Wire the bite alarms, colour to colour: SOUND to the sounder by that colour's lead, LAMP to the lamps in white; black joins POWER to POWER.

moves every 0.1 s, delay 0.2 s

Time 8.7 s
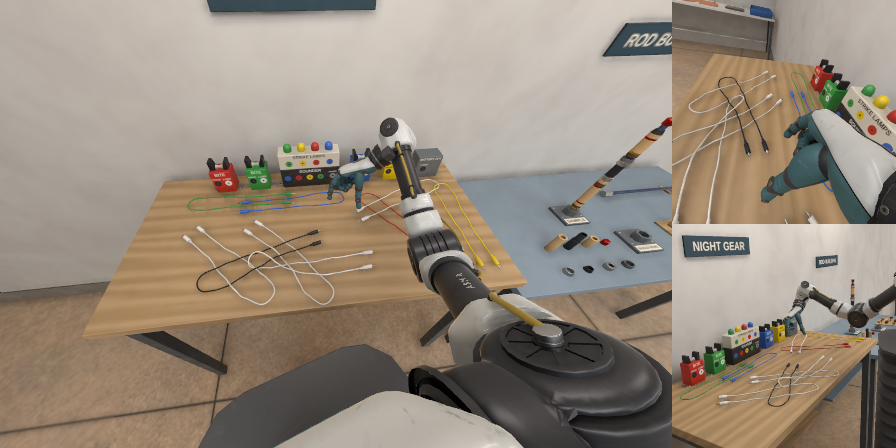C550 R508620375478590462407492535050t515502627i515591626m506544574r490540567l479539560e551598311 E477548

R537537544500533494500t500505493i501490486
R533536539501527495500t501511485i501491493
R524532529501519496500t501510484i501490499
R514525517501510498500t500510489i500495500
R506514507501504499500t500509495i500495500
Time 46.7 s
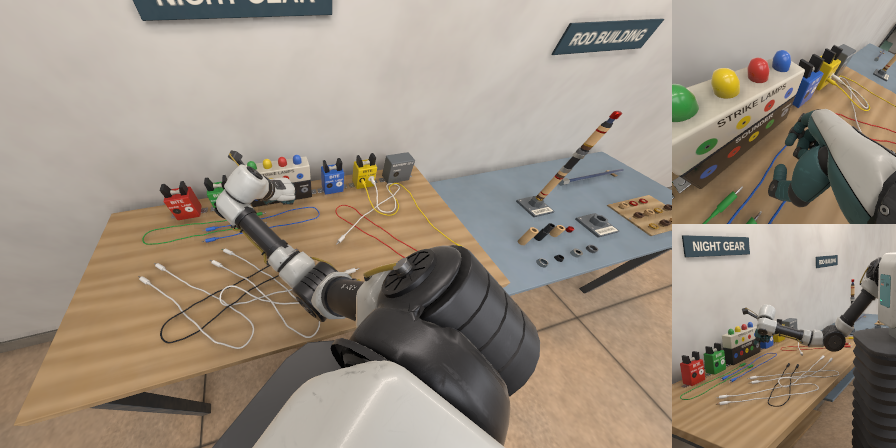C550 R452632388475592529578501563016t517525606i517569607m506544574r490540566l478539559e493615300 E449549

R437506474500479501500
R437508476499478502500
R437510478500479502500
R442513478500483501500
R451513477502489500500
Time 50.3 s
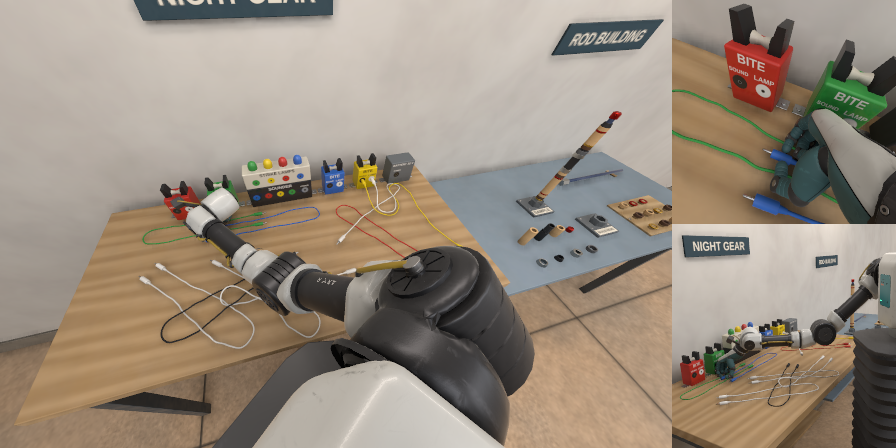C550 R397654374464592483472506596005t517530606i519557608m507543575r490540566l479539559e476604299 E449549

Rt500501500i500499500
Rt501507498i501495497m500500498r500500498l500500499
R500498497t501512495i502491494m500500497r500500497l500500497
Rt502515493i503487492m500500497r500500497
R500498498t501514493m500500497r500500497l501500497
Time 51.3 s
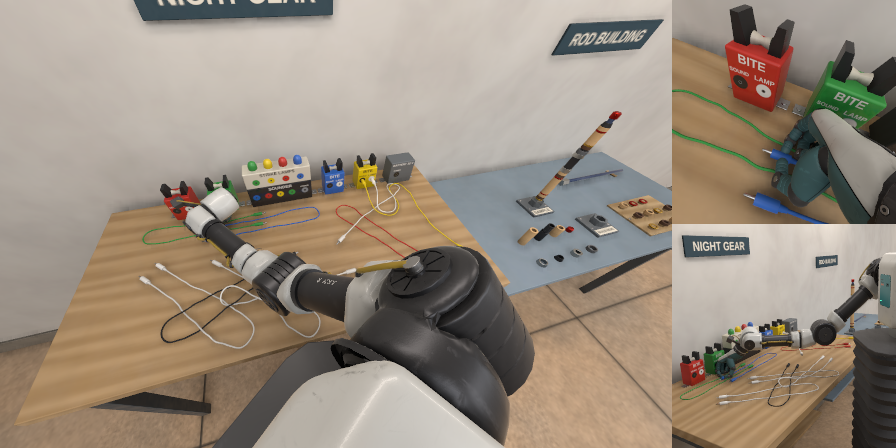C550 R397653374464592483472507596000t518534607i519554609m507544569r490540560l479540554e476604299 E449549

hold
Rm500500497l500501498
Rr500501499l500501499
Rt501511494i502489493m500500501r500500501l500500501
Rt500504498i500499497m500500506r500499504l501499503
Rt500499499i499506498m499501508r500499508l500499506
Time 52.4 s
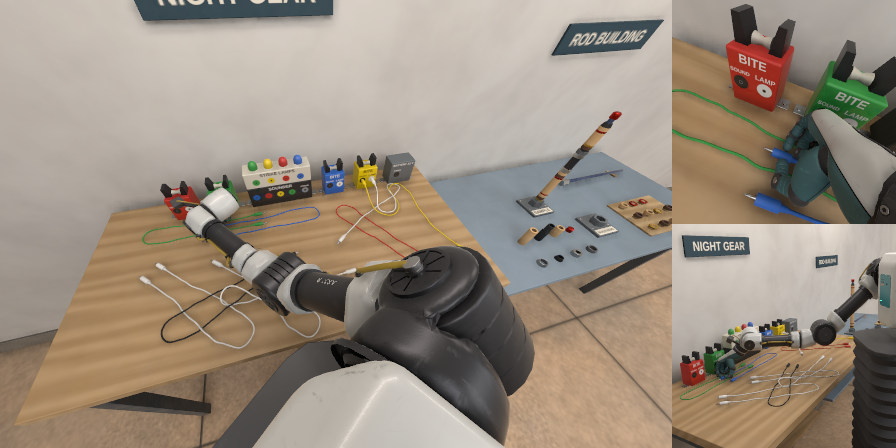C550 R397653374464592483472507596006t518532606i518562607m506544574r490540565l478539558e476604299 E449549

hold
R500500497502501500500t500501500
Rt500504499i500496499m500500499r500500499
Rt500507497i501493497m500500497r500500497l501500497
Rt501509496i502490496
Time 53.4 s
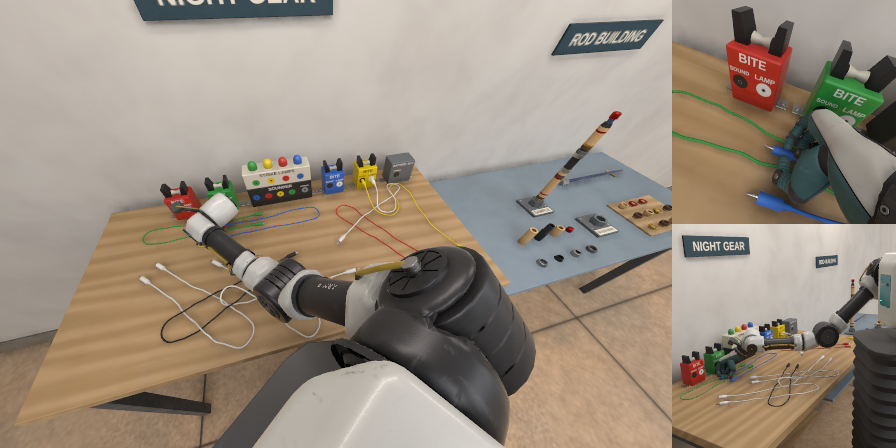C550 R397654373463592489475502597000t518538605i518559606m506544569r491540561l479540555e476606296 E449549

Rm500500497r499500497l500500498
hold
Rt501509495i502490496m500501498r500501498l500501498
R502498499
R507493500501501500500
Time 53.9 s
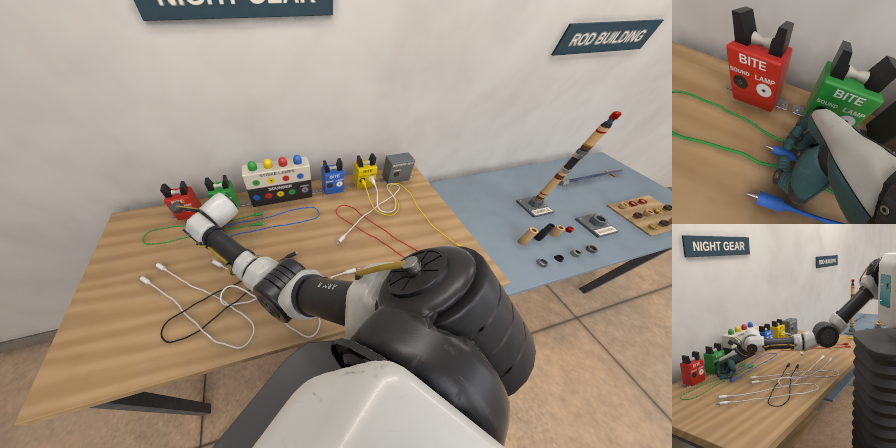C550 R397654373463592489475502597000t518538605i518560607m506544565r490540558l479540552e476606296 E449549

R516486500501504500500t501510495m500501499r499502499l500501499
R533477501501509500500t500508496i501491496
R549472502500515500500t500505498i501495498
R561473506499522500500t500506497i501494497r500501500
R565478511497527500500t500508496i501493496
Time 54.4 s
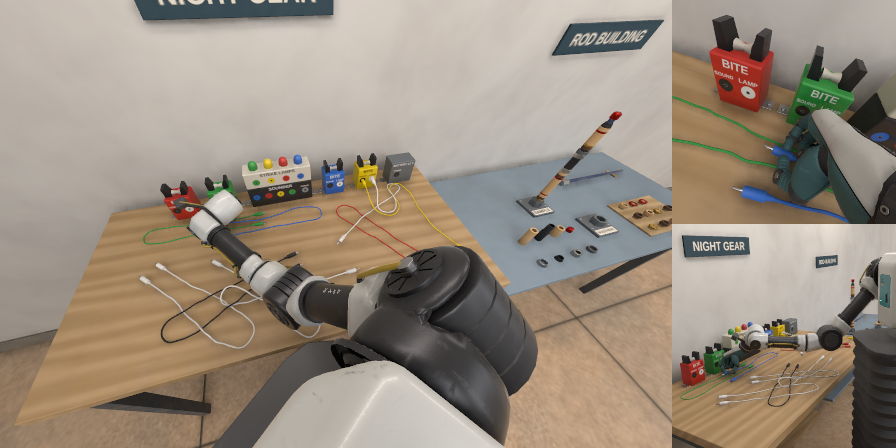C550 R405649374462592492482501598000t518538606i518559607m506545563r490542556l478542551e481610294 E449549

R566486515496530500500t501509495i501491495
R566491517495532500500t501510495i502490495
R567494517495534501500t501510494i502490494
R567494517496536501500
R567495517497536501500
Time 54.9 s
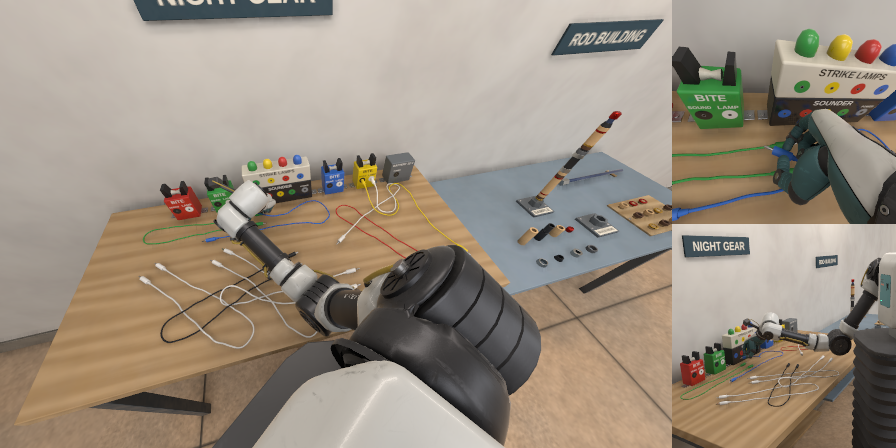C550 R435641381461592505528506596000t518537606i518559608m506545563r490543556l478542550e495619294 E449549

R566496517498536501500
R566498516498536501500
R566499516499536501500
R567500517500534500500
R565502519500530499500
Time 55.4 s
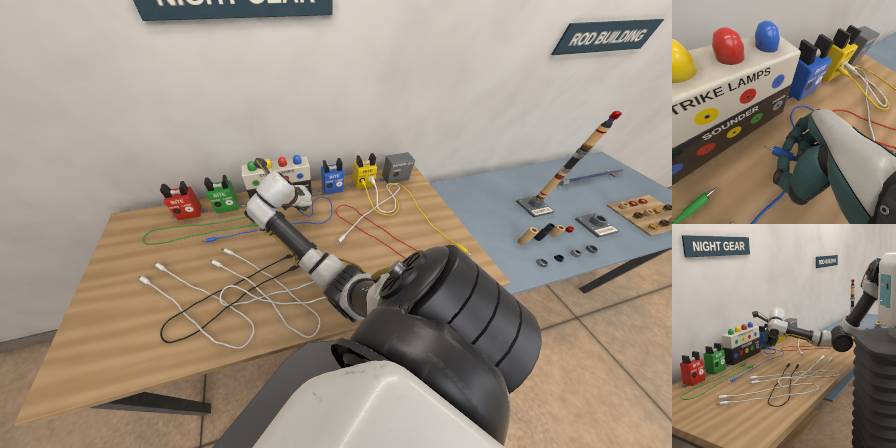C550 R467640389467592523576512564000t518537606i518559607m506545563r490543556l478542550e510620301 E449549

R559503520500524499500
R552505521500518499500t501509495i502492495
R537505518500510500500t501505497i501495497r500501499
R524505514500504501500t501504498i501496498
R511502507t500504498
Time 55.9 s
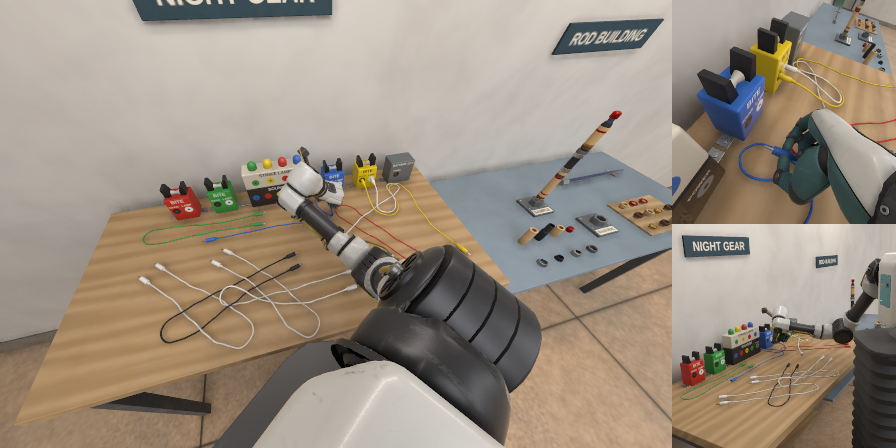C550 R496643399479592534595511528000t518538606i519559607m506545563r490543556l478542550e525616310 E449549

R504500502
hold
hold
Rt500505498
Ri500495498
hold
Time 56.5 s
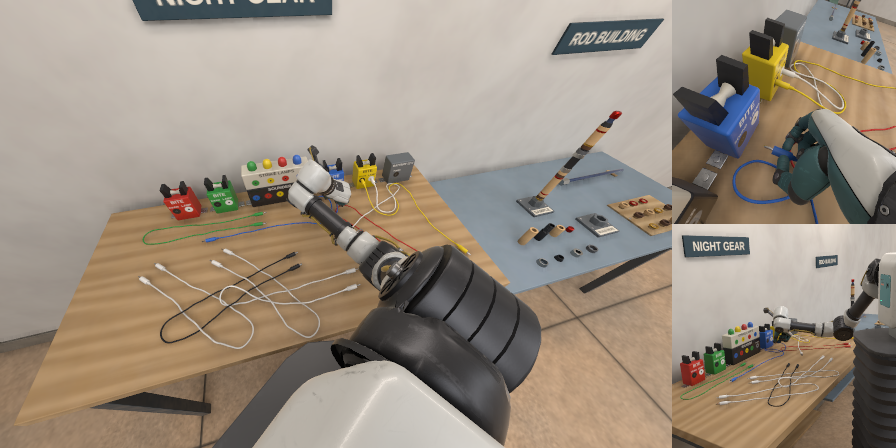C550 R500644402479591535596512526000t518537606i519559607m506545563r490543555l478542550e529614313 E449549

Rt501506497i501494497
hold
Ri501493497
Rt500507497
hold
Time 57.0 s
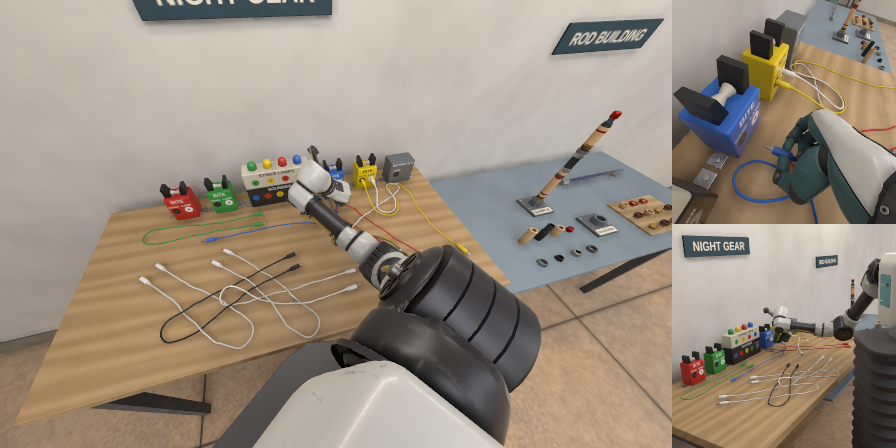C550 R500644402479591535596512526000t518537606i518559608m506545563r490543555l478542550e529614313 E449549

R499498502500499500500t500508496i501493496
R496497508499498500500
R495497513499498500500
R494497515499498499500i502492496
R495498513t501508495
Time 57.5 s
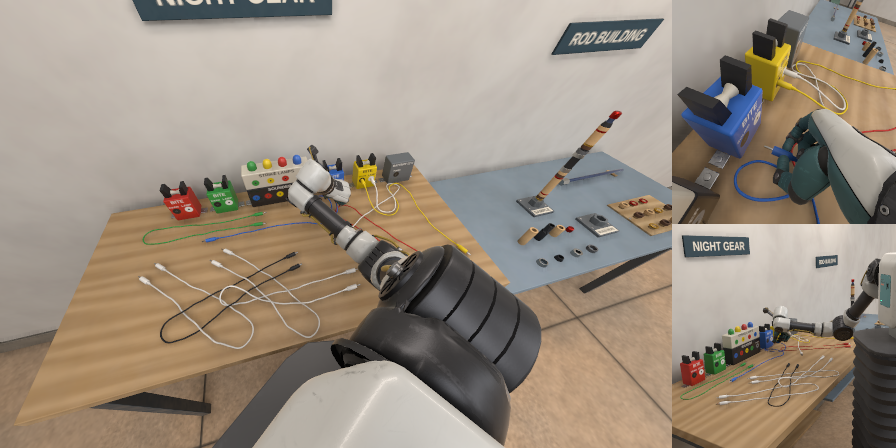C550 R499644404478592534595512527000t518537606i518559608m506545563r490543555l478542550e528613314 E449549

R496498510i502492495
R498498506
R499498505t501509495i501491495
R499497504
hold
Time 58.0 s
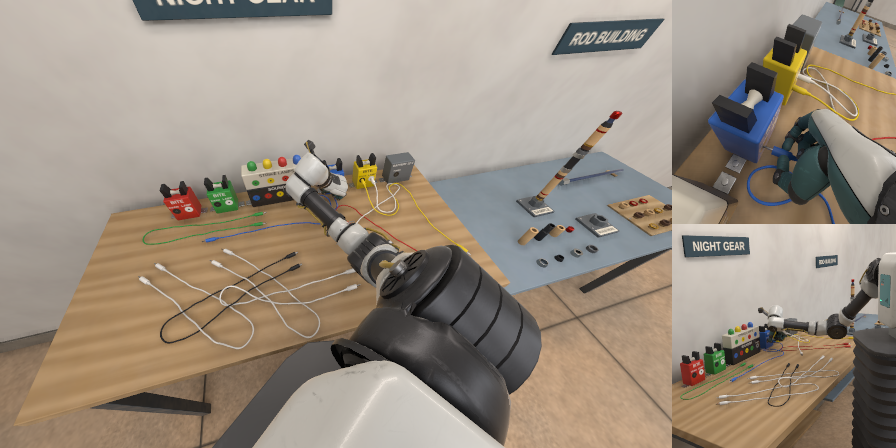C550 R497644410479592532595512529000t518537606i519559608m506545563r490543555l478542550e523610317 E449549

Rt501510495
Rt501511494i502490494
Ri502489494
R499498500t502513492i503487492r500500501l500500501
R499498501500501500500t503520486i504481487
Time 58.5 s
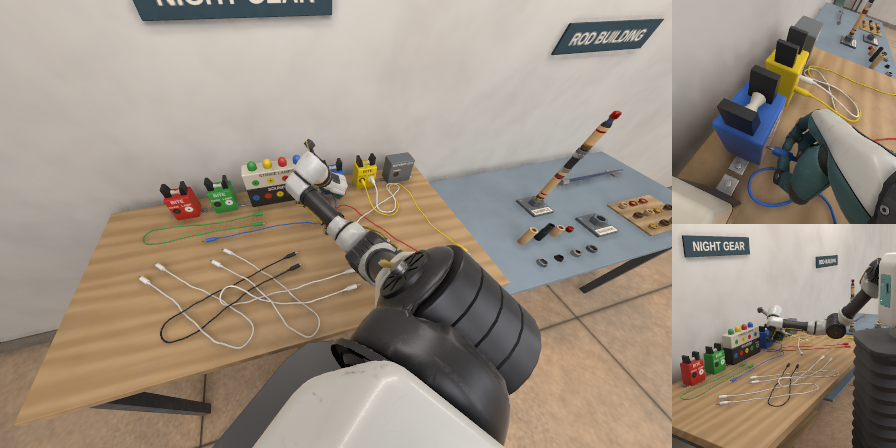C550 R497644411479592532595512529000t518538606i518559608m506545563r490543555l478542550e522610318 E449549

R498498502500502500500t504522485i504479485
R496497504499503500500i502478484
R496497505499505499500t505522485
R496497507499505499500r500500499
R495497507499505500500
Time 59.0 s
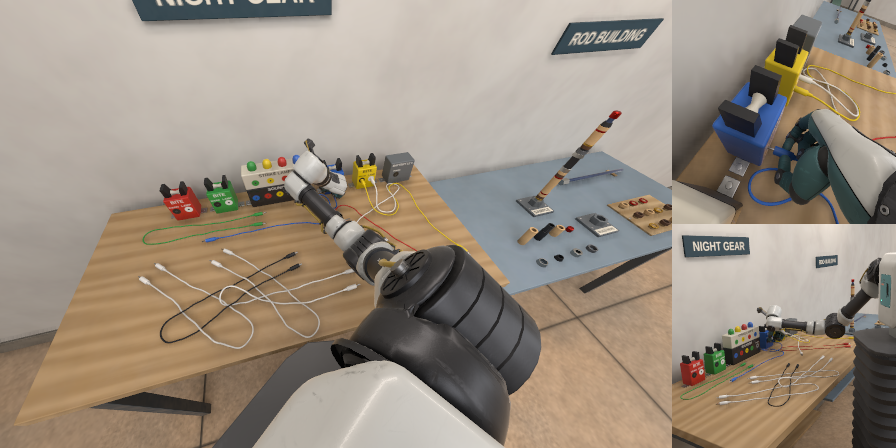C550 R497644412479592532596512527000t517538605i518559608m506545563r490543556l478542551e519609318 E449549

R495497508
R496497509500502500500
R497497507
R497497505501500500500
R497497505
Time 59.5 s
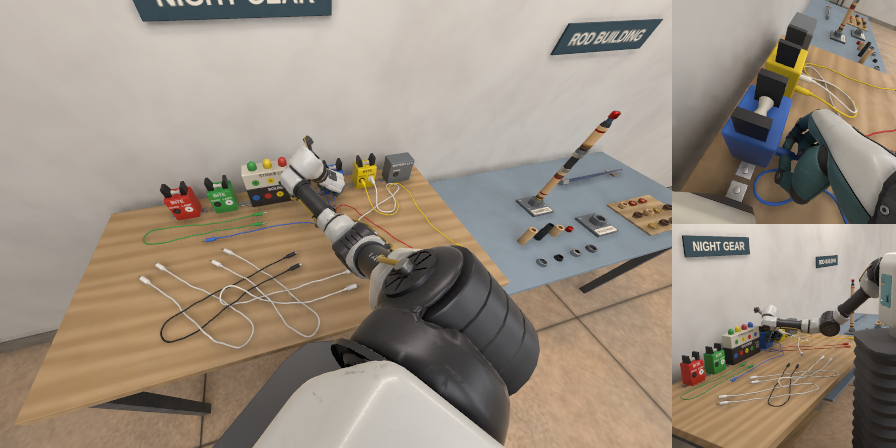C550 R496644414482593531597512520000t516539605i518559608m506545563r490543556l478542551e513606321 E449549

hold
hold
R498498502t503512494i502488494
R499498500500500500500t501500500i500499500
R500498499t500498500i500502500
R500498499t500496500i500504500
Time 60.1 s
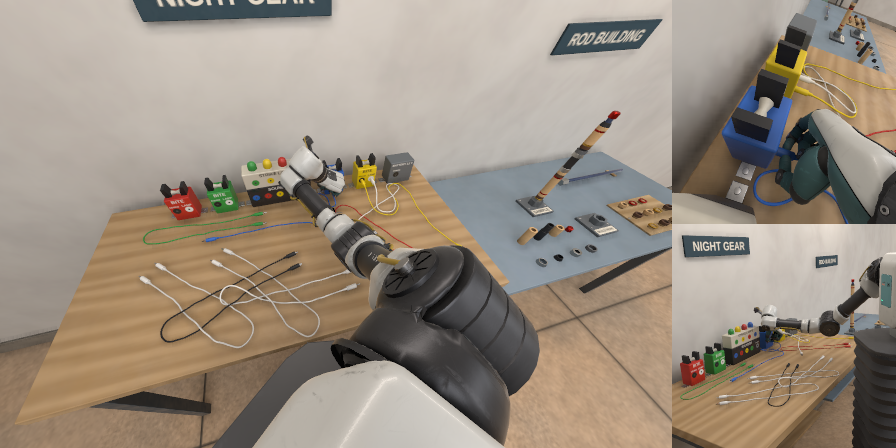C550 R496644414482593532597512520000t515539606i518559608m506545563r490543556l478542551e513606321 E449549

R501493495t500492502i499506500m500499503r500499502l500499501
R505485489501500500500t501491502i499506500m500499506r500497504l501498505
R513479476500500498500t502494501i500502500m500500506r500499505l500499503
R521477466499499496500t502504500i501495500m500499508r500499508l501498507
R529476473499497495500t501506499m500499506l501499505
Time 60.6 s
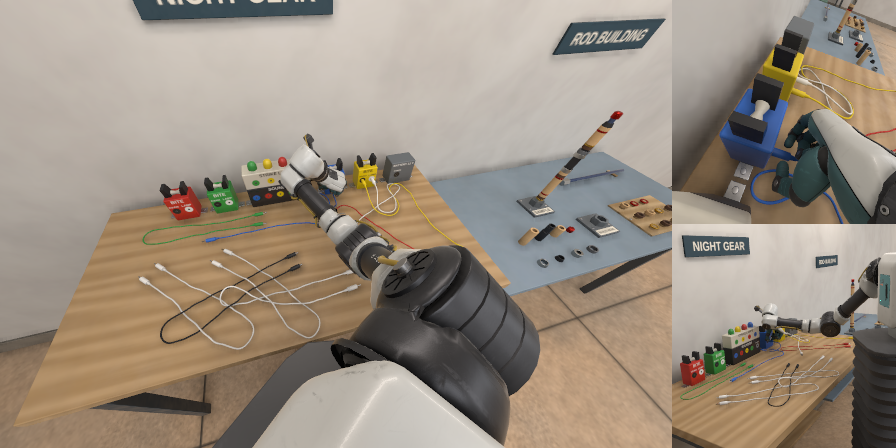C550 R497641411483593532597511519011t516529607i517567608m506544567r490541559l478540554e516607320 E449549

R532476489501494495500i500495500
R529483498501495495500i500495500
R521492497500496496500i500495500
R510498495i501496500
Rt500502500
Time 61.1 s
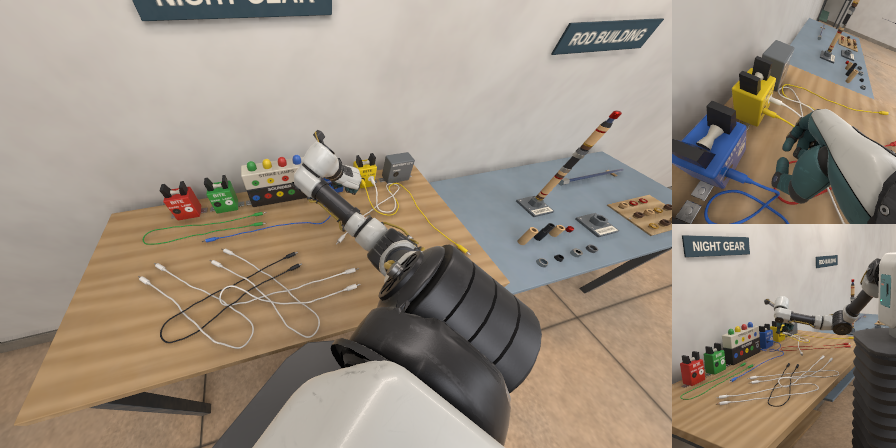C550 R510632404488594532597504525002t517535606i518559608m506543574r490541566l479539560e534609318 E449549

R500498498t500503500
Rt500500499i500498499
Rt501503498i501494497m500500498r500500498l500500499
Rt500500499i500498499m499500500r500499500l500500499
Rt500504498i500496498m500500498r500500498l500500498
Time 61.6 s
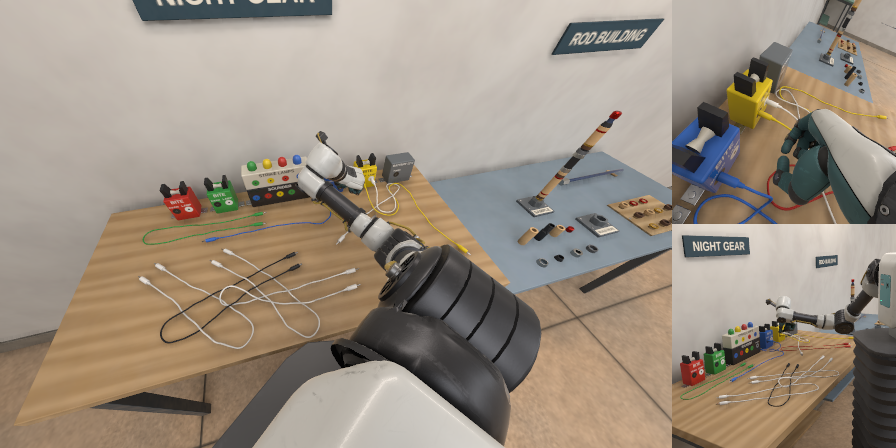C550 R512632403489594531596503526000t517537606i519555608m506543574r490541566l479539560e538608318 E449549

Rt500500502i499503502m500500501r500500501l500500501 B503505500
Rt500500502 B508514499
B515525499
B521534499
Ri500501500 B526543499
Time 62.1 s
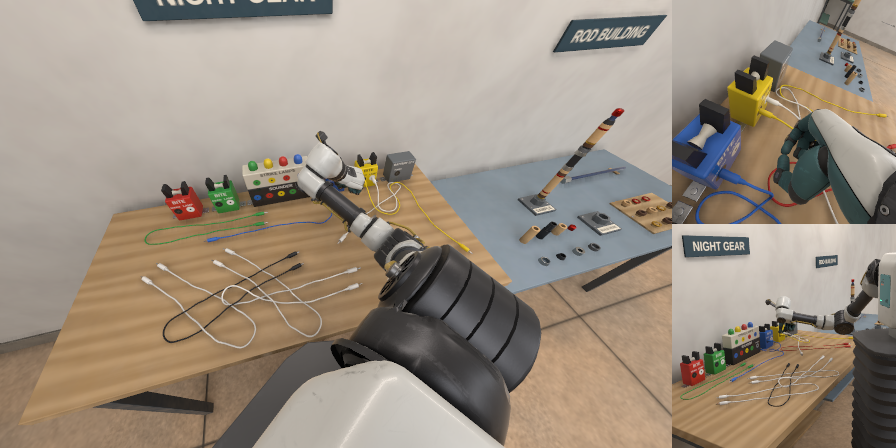C550 R511632402488594531596504526000t518538606i519555608m506543574r490540566l479539560e537608318 E449549

B530550498
B533555498
B534558497
B535558498
B535559498
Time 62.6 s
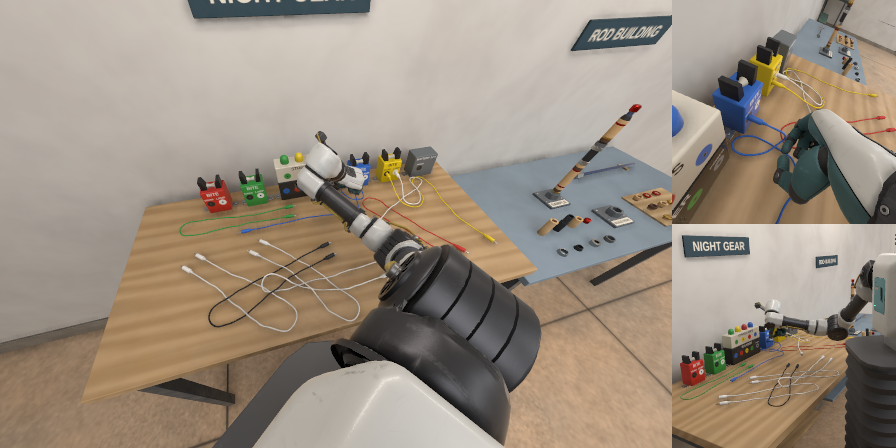C550 R511632403489594531596503526000t518538607i519556608m506543574r490540566l479539560e541608319 E449549

B533555498
B530552498
B527546498
B522537499
B518528499
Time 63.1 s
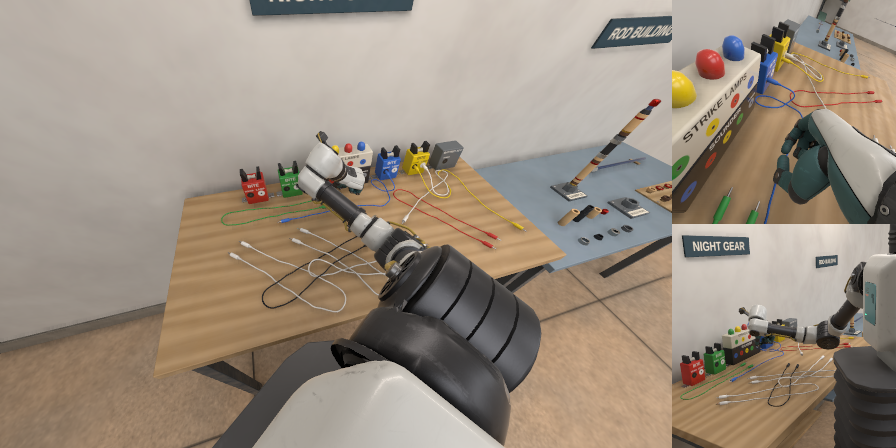C550 R512632403489594531596503526000t518538607i519556608m506543574r490540566l479539560e541608319 E449549

B511518499
B505508499
hold
hold
hold
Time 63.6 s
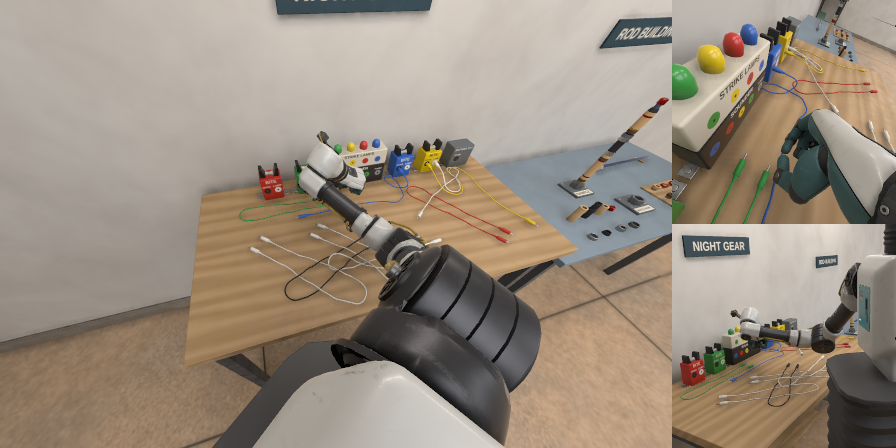C550 R513632404489594531596503526000t518538607i519556608m506543574r490540566l479539560e540608318 E449549

hold
hold
hold
hold
hold
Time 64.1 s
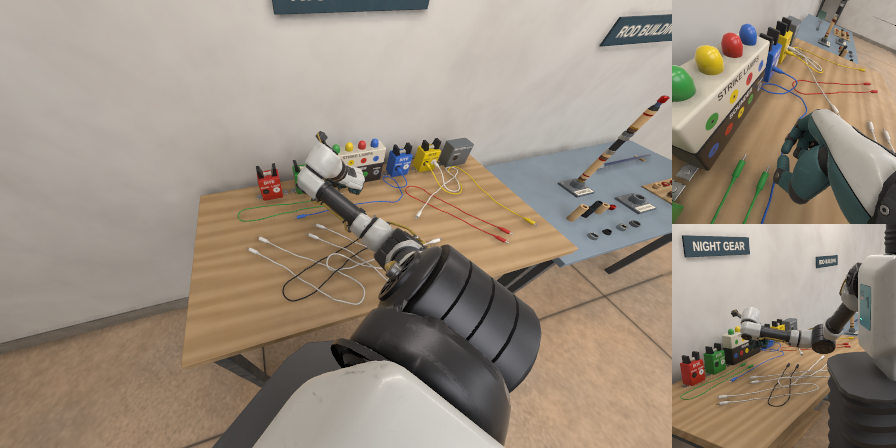C550 R512632403489594531596503526000t518538607i519556608m506543574r490540566l479539560e538608318 E449549

hold
hold
hold
R491503499
R481508500500499499500
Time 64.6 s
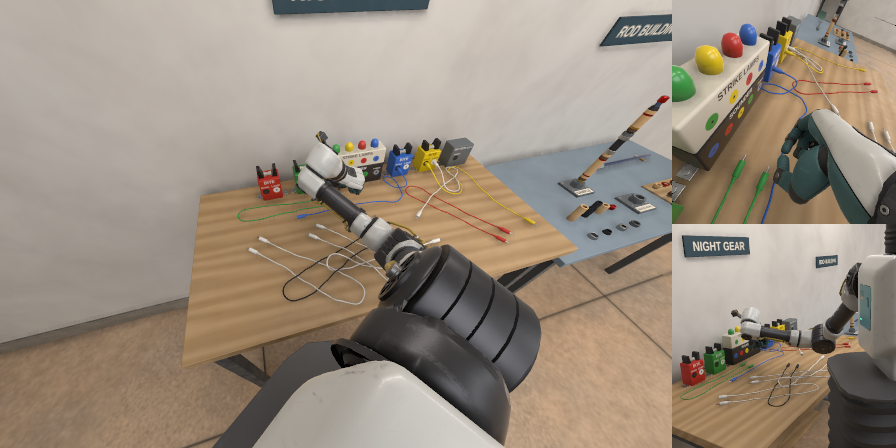C550 R512632403489594531596503526000t518538607i519556608m506543574r490540566l479539560e538608318 E449549

R470518501500498498500
R467525501501498497500
R474527500
R485521499
R494511499
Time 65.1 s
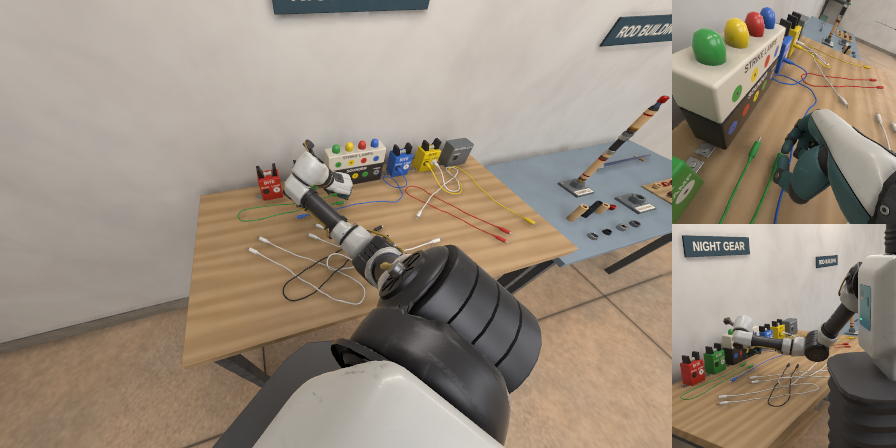C550 R501640404491595531596500528000t518538607i519556608m506543574r490540566l479539560e525612315 E449549

hold
R500499499
hold
hold
R500503501
R499508503
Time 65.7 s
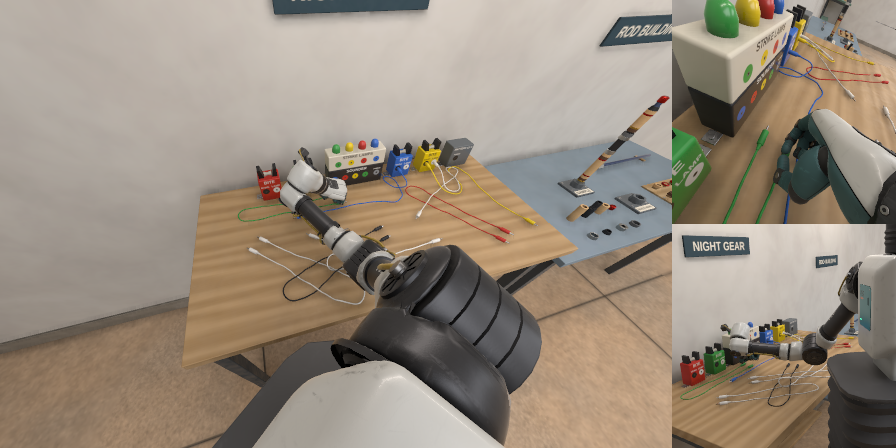C550 R499645404491594531596500528000t518538607i519556608m506543574r490540566l479539560e520613313 E449549

R499514506
R498517507
R499516505
R500511501
R502505493
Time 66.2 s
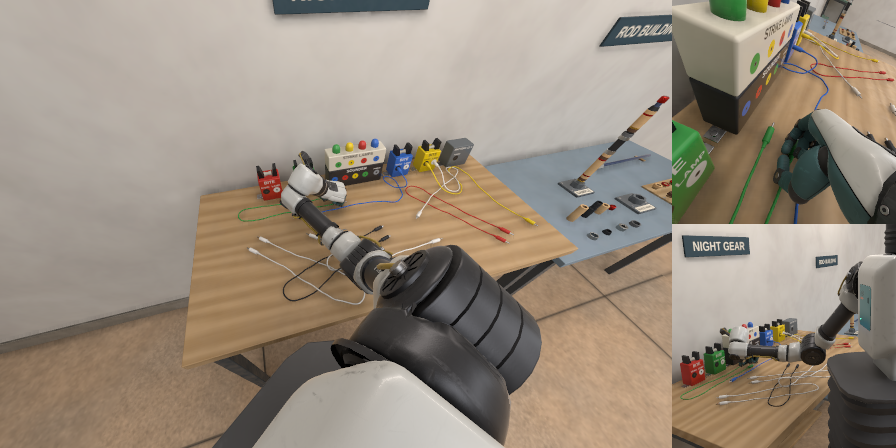C550 R498650406491594531596500528000t518538607i519556608m506543574r490540566l479539560e518613314 E449549

R504501486
R506499479
R508499475
R509499474
R509498474
